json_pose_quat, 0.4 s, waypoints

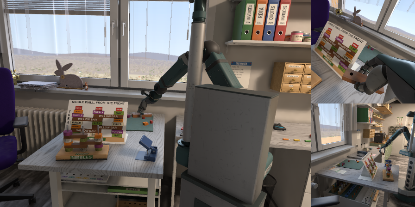R 101 639 984, -32 21 -92, 55 84 0, 26, tips 15 25 124, 24 64 126, 6 68 125. Base. Camera -726 -237 1341, 72 65 -23, 68 -73 4
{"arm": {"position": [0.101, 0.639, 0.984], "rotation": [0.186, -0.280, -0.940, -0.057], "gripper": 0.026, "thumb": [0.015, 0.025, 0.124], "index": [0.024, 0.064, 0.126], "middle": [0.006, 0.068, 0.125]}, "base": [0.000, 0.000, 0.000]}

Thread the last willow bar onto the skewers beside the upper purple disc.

{"arm": {"rotation": [0.187, -0.280, -0.940, -0.058], "gripper": 0.011, "thumb": [0.017, 0.037, 0.122], "index": [0.023, 0.057, 0.124], "middle": [0.006, 0.063, 0.124]}, "base": [-0.076, 0.008, -0.233]}
